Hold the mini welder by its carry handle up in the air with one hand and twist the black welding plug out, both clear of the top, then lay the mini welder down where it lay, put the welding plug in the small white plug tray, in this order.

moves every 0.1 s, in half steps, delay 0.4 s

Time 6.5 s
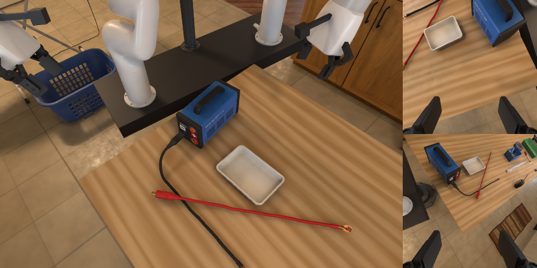C553 R414592356554582483512472405089e437549455 L565620391471594481467508594089e569548508

hold
R504506497 L492500502
R509516491501502498500 L481498505499498502500
R522534480504504497500 L456496512498494503500
R532552467505506496460 L433492518498490503500
R544570458507506495460 L410490521497486505500
R549582454507508495460 L395490524496482507464
R555590450508510493460 L390492526495480509500
R556592449508510493475 L385496526495478509500
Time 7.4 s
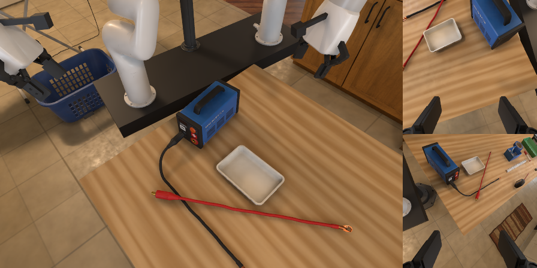C553 R416594355554582483511473404089e437549455 L562619392470593481466508594089e569548510

R554590452508512493500 L387502522496478511500
R557592454508512493500 L387506518495476513500
R558592457508512493500 L390512512494474515500
R558594457509512491500 L392520504493470517500
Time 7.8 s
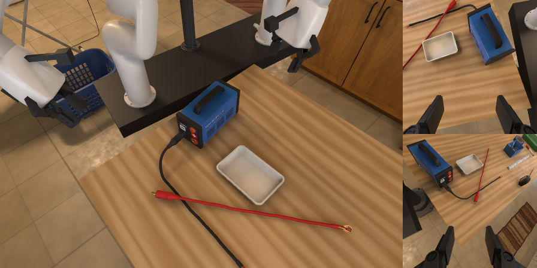C553 R425609346557581485506478403042e435548451 L543617397468591475455509589076e566547517

R559592460511514492500 L410530498494470519500
R559594464512514491500 L428536490494470519500
R559592468512514491500 L447534489496476516500
R553584475512514491500 L467528489496484511500
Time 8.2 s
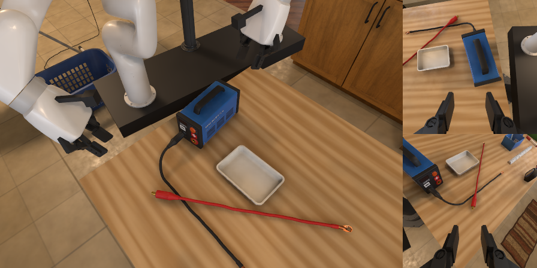C553 R436627337560579486498484401038e431546442 L521618400466588467441507580053e563546522

R545568481511512492500 L486516492496492507500
R532548488507510495500 L496508495498496503500
R517526494504506497500
R508510498
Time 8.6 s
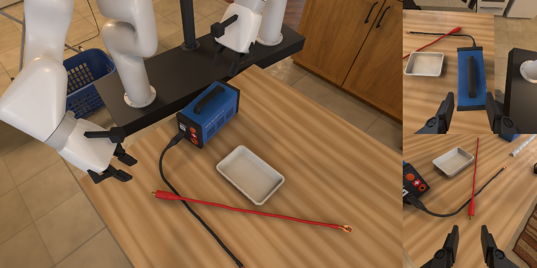C553 R447644330564576488489493401038e427547429 L506624399463583458426501568053e562547518

hold
hold
hold
R504506500500502500500 L496506495
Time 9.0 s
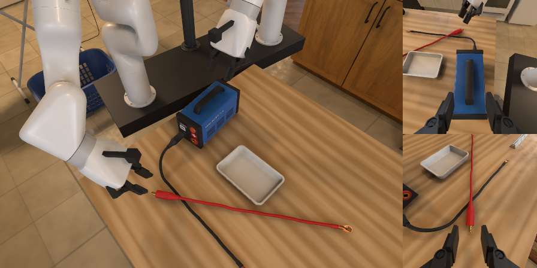C553 R453654327566574489483500401038e426548420 L504626398462581455424500565053e561547517

R510516499 L492516489
R523530496500504500500 L483534481
R531542494500504500500 L480546475
R538546494500504500500 L475552470
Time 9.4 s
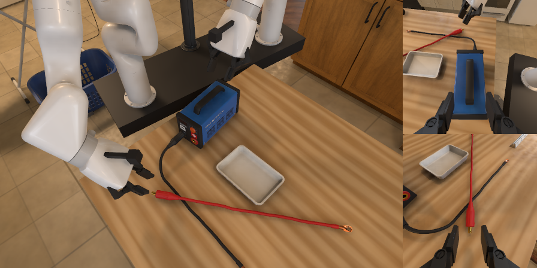C553 R454655327566574488483500401038e426548420 L504626398462581455424500565053e561547517

R539546492500504500500 L475552470
R532534492 L479544477
R521524496500504500500 L485528485
R508512498 L496512491
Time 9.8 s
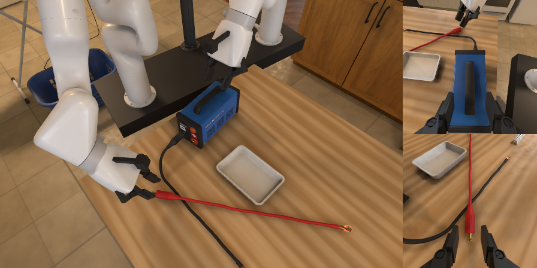C553 R458661326566574487481500402038e426549417 L501633394462581456424500565053e561548510

L497504496
L498502499
R500498500500500500462 L499502502498500499460
L502502501500500500460
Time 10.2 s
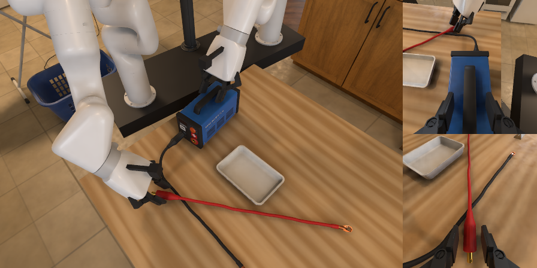C553 R463666325566574486479500402038e426551411 L498640390462581456424500565053e559551501

L500500500500500500460
L503502499500500500466
hold
hold
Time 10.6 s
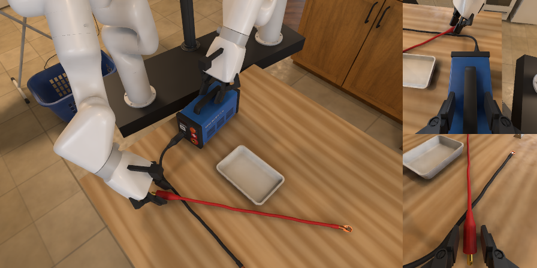C553 R464667325565574486478500402031e426551411 L498641390462581455424500565043e559551500

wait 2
R500492500498500499500 L501500498
R500480500 L501498498501502498500
R500458500497500496500 L503488499501508498500
R501442498498500495500 L504474500502516497500
R500428500499500493500 L509454500503526495500
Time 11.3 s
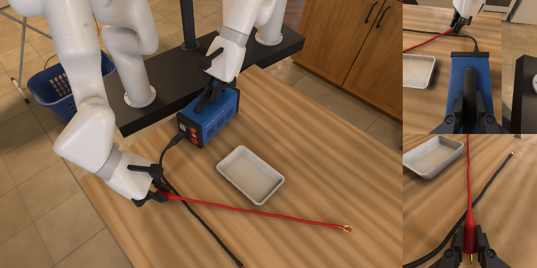C553 R464667325565574486478500402020e426551411 L498640390462581455424500565020e559551501

R500424500500498491500 L511434497501532494500
R500424500499498493500 L516418493498536495500
R500432500499500493500 L526412494499538497500
R503448499498500495500 L539420496499538497500
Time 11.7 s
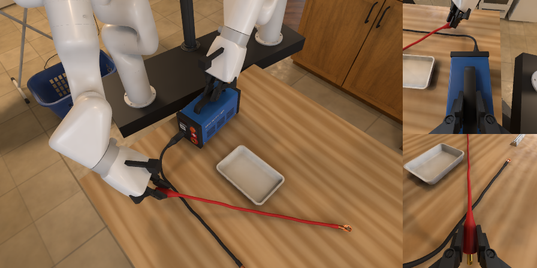C553 R464661325567573484478499402020e427549415 L498640390461582458427500568020e560551501

R500464500498500495500 L544422495498540499500
R500480500 L551430494497540501500
L561438493499540502500
L574444491499540502500
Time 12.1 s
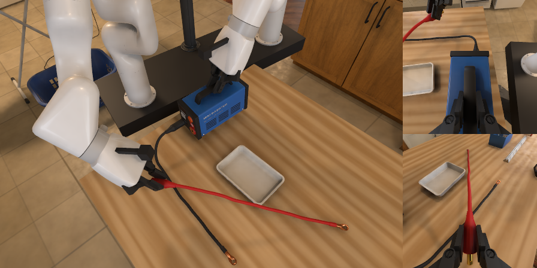C553 R464647325570570484478500402020e428547424 L502631391457586471444500583020e562550503

L579446489500540504500
L587452491500538504500
L594456491499538506500
R500500500 L602460490499538506500
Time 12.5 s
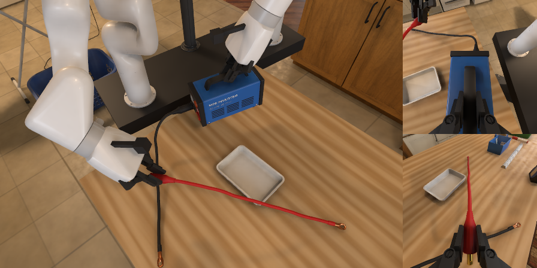C553 R464642325571568484478500402020e428547426 L511621391453587484467500595020e565550503

L606466490498538508500
R500500500501500498500 L608472491500536509500
L611474490500534509500
L609476489500532509500
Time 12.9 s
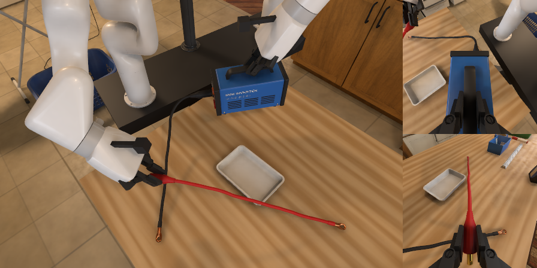C553 R464642325571568484478500402020e428547426 L527615390449586498493498600020e570552497

L608482491498530508500
L598486493500526509500
L585486495500522509500
L560488495498514508500
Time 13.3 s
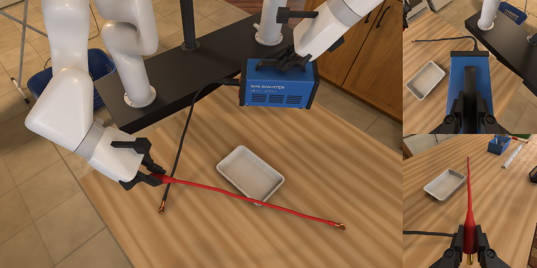C553 R464642325571568484478500402020e428547426 L547611388447584511517498599020e577558488

L537486495497510505500
L517486498
hold
hold
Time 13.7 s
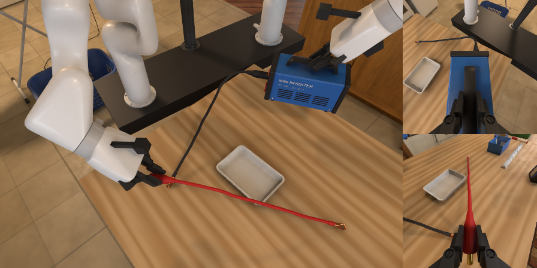C553 R464642325571568484478500402020e428547426 L567611387446582521534498594020e585568477

L500490500500500504500
hold
L500492500
hold
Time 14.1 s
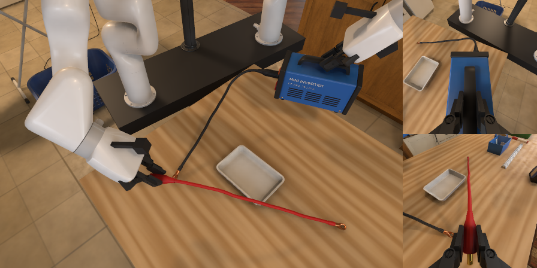C553 R464642325572568484478500402020e428547426 L572610387446581522538500592020e587572474

R500506500 L500494500501500503500
R498518499499500502500
R498542499502500505500 L500494500
R499564497502500508500
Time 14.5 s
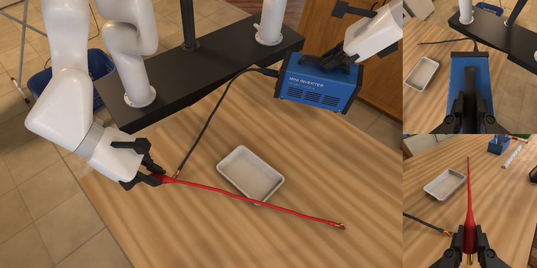C553 R464642325572568484478500402020e428547426 L572610387446581522538500592020e587572474

R501580498502500508500
R499586497501502510500
R498578499e487514454
R499562497499502506500
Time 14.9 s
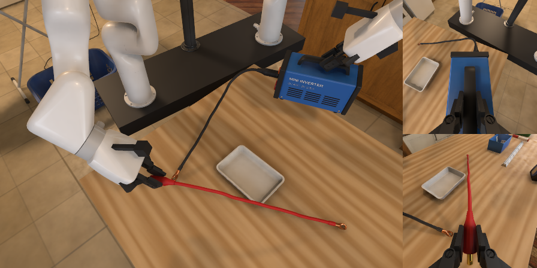C553 R464645325571569484478500402020e428547424 L572610387445581522538500592020e587572474

R498542499
R500524500
R498512499502500501517
R500506500502500501500
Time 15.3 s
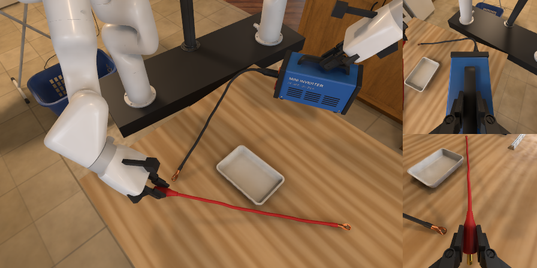C553 R464661324567573485478500402020e426550415 L572610387445581522538500592020e587572474

hold
hold
hold
hold
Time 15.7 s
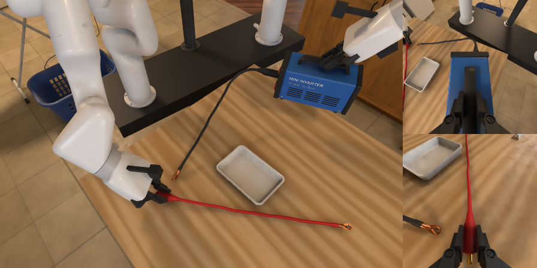C553 R464667324565574485478499403020e425551410 L572610387445581522538500592020e587572474

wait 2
R499490502
R499476502501500498516
R501452503505502496500
R505434507511504492500
R514418517518506487500
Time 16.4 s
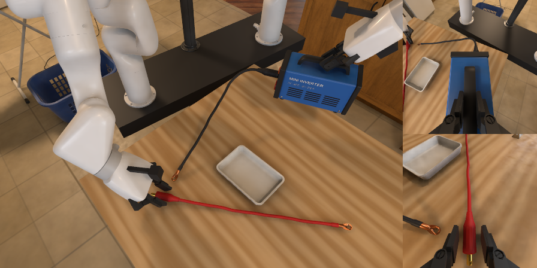C553 R464667324565574485478500403037e425551410 L572610387445581522538500592020e587572474

R525414530525506484500
R536416547531508481500
R547422560534508480500
R557432575535508478500
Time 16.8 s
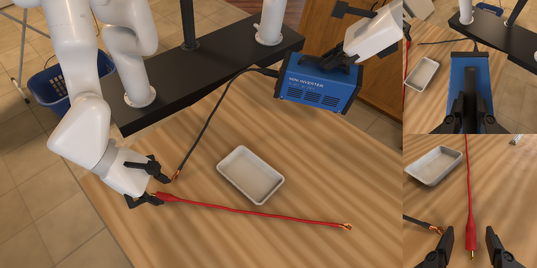C553 R464659324567573486476503403053e426550415 L572610387445581522538500592020e587572474

R563440581534506480500
R569448586533504482500
R571454587532504483500
R574462594531504485500
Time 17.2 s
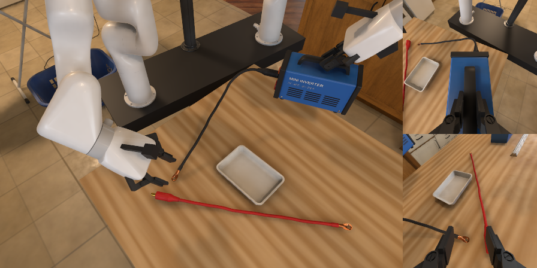C553 R470644332574567495472524407053e429547426 L572610387445581522538500592020e587572474

R574468594531504485500e521506564
R574474594531502485500
R575478592532502488500
R577482593532500488500
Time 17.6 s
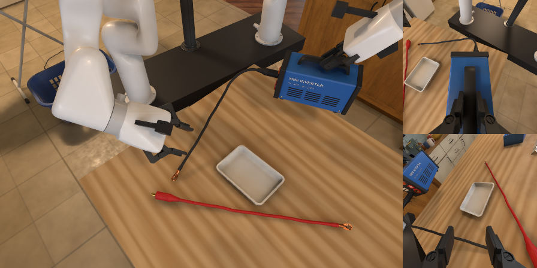C553 R482633348581558505472546415053e432546438 L572610387445581522538500592020e587572474

R578486594532500488500
R576494590535500487500
R577496588536500488500e498506524
R573504582538498489500e497502505
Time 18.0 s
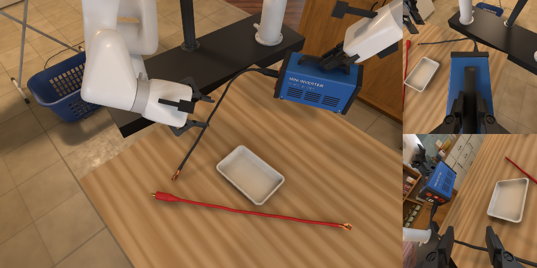C553 R496628365586549514475564427053e435548451 L572610387445581522538500592020e587572474

R567510574538498489500e498496487
R557516559538498489500
R547518547534498492500
R532516529526498494500
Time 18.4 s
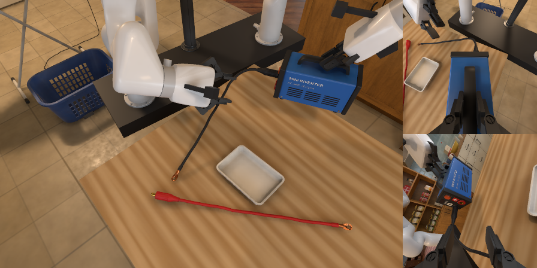C553 R511626383589539524480580444053e435549458 L572610386445581522538500592020e587572474

R521512516516498495500
R509506505
hold
R499500502500500500500
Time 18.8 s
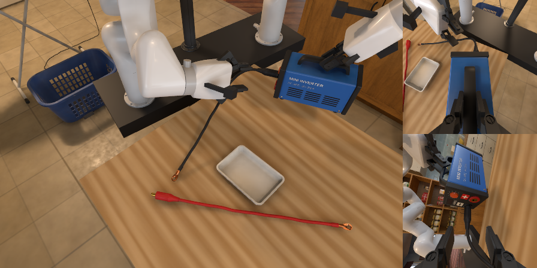C553 R522628394591527532486592463053e435548453 L572610387445581522538500592020e587572474

hold
hold
R506502501
R514502503
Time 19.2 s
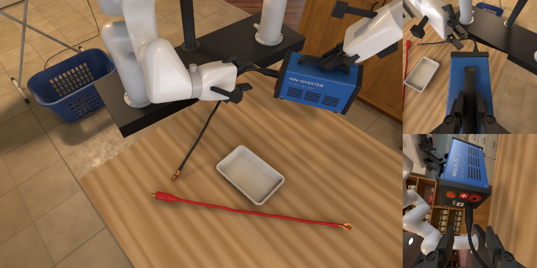C553 R526630397591522536488595472053e435547448 L572610387445581522538500592020e587572474

R528504511
R538506514
R547510519502500501500
R550510521
R550508521
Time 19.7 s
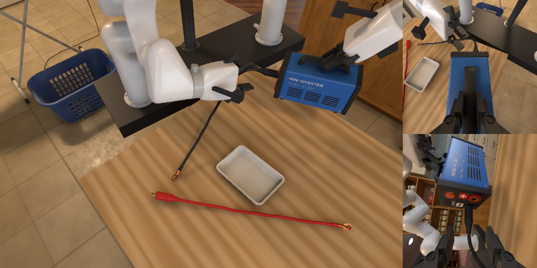C553 R527630397591522536488595472053e435547447 L572610386445581522538500592020e587572474

R546510521
R534508512
R522506510
R511502504
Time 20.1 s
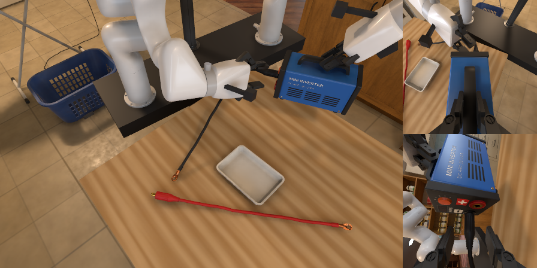C553 R536632401591522536488595473053e435547444 L572610387445581522538500592020e587572474

hold
hold
R498500499500500500460
R498500499500500500460
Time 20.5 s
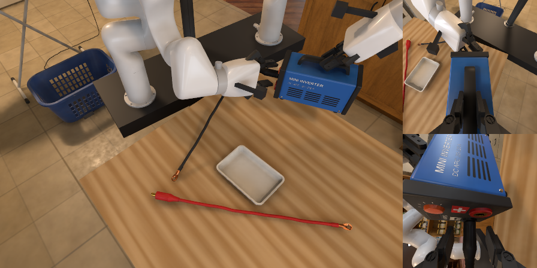C553 R542633403591522536488595473053e436547439 L572610387445581522538500592020e587572474

R498500499500500500460
R500500500500500500464
hold
hold
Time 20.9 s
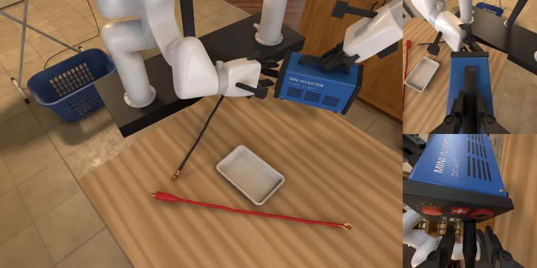C553 R542633403591522536488595473044e436547439 L572610387445581522538500592020e587572474

hold
hold
hold
Re492500493
Re486498488
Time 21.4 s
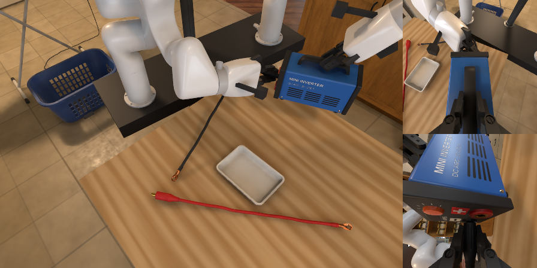C553 R542633403591522536488595473020e436547439 L572610387445581522538500592020e587572474

Re484498484
hold
Re487500486
hold
Re487500486
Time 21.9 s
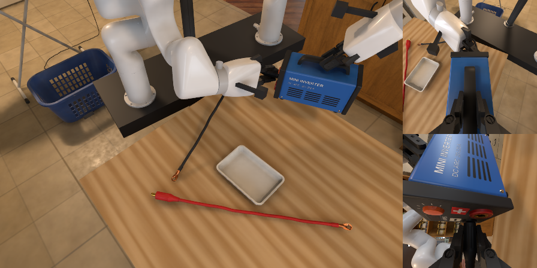C553 R542633403591522536488595473020e435546438 L572610387445581522538500592020e587572474

hold
R499500502497500501500e487500490
R500500500494500503500
R499498502484500507500
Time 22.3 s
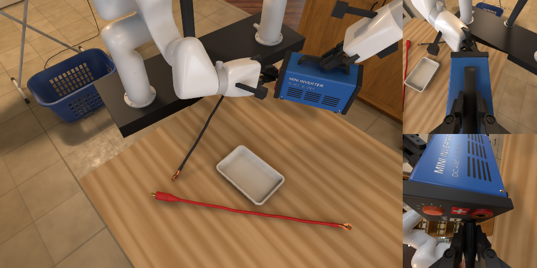C553 R542633403591522536488595473020e433546435 L572610386445581522538501592020e587572474

R501498503474500511500
R500498504467498514500
R501500503462498515500
R499500502461498517500 L500494500502498501500
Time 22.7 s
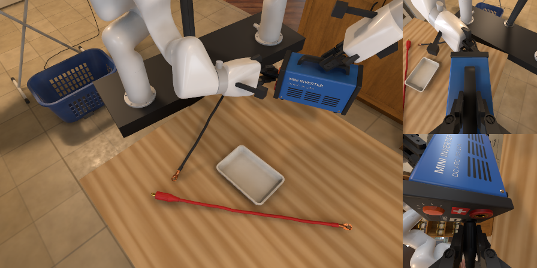C553 R542633403591523535487595471020e431546434 L572610386445581522539501592020e587572474

R501500503459500516500
R501500503459500516500
R501500503459500516500
R501498503461500517500
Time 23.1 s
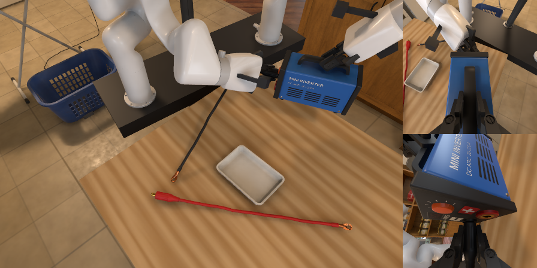C553 R542633403588537529479585452020e426546438 L572610387445580523539501592020e588573474

R501500503462500515500
R499500502462500515500
R499500502462498515500
R499500502461500517500
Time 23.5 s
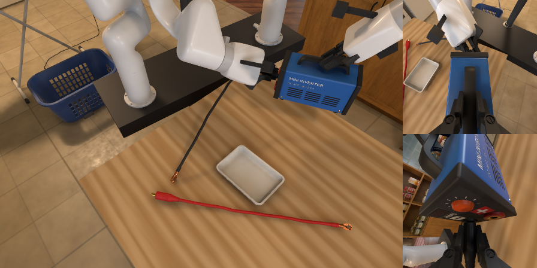C553 R542633403583553517471568432020e422546442 L572610387445580523538500592020e587573473

R501500503461500517500
R501500503462500515500
R499500502463500516500
R500500500462500515500
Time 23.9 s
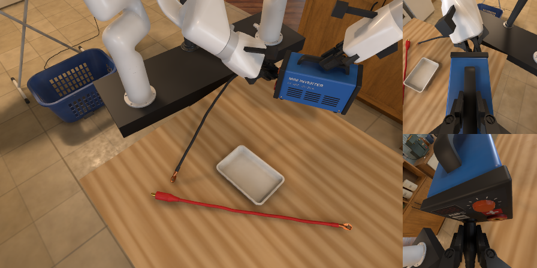C553 R542633404577563503466545418020e421547444 L571610387445580523538500592020e587573473

R501498503462498515500
R501496503463498514500
R500496504463500514500
R500498504462500515500
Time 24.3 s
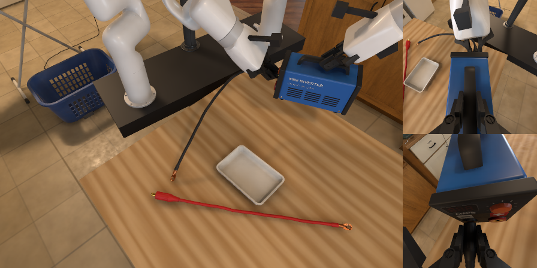C553 R542633404570570486462520410020e422547445 L571610387445580523538500592020e587573473

R499500502460500514500
R497500501459498516500
R499500502459498516500
R499498502462500515500
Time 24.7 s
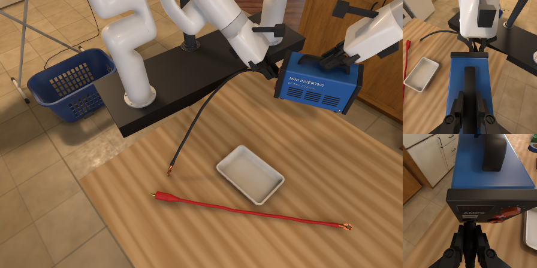C553 R543632404563571469462493408020e424549458 L572610387445580523538500592020e588573473

R499500502462500515500
R497500501462500515500
R499500502461498517500
R499500502462498515500
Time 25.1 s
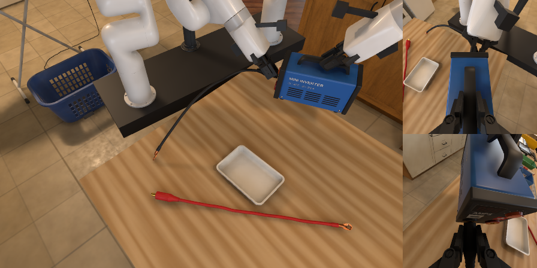C553 R543633405557567453464469412020e428558477 L572610387445580523538500593020e588573473

R499500502462498515500
R499500502467500514500
R499500502476500510500
R497500501485500506500
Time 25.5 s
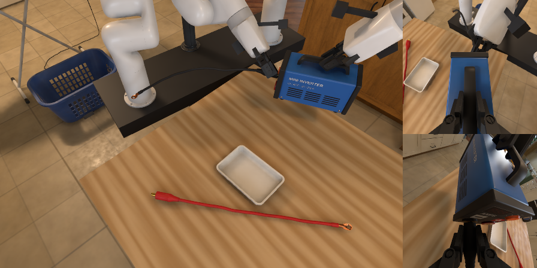C553 R543633405550558435469442425020e431572494 L571610387445580523538500593020e587573473

R492500502
R488498505
R487498507
R488498505
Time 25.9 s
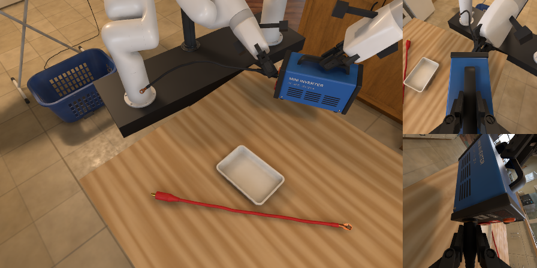C553 R543633405546548425474427437020e432586503 L572610387445580523538500593020e588573473

R487500507 L500494500500500500500
R488500505 L500494500
R487500507
R491498504
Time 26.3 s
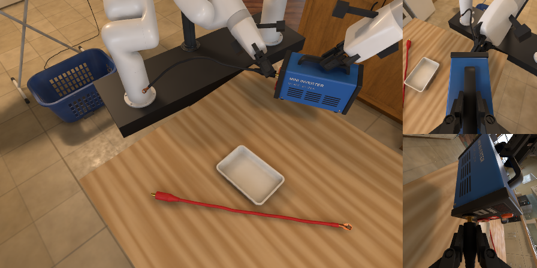C553 R541633406546546424474425439020e430588505 L572610387445580523538500593020e588573474

R492498502501500503500
R497500501
hold
hold
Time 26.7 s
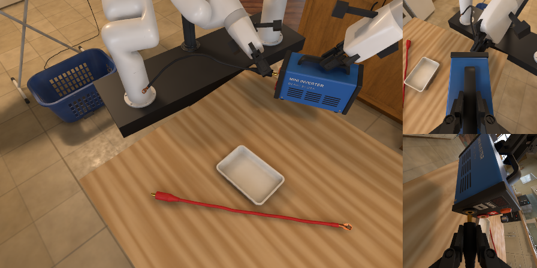C553 R539633407546546424474425439020e427589505 L572610386445581522538500593020e587572474

R497494501503498499500
R495486502507496499500
R488474498517490498500
R482464492524486497500
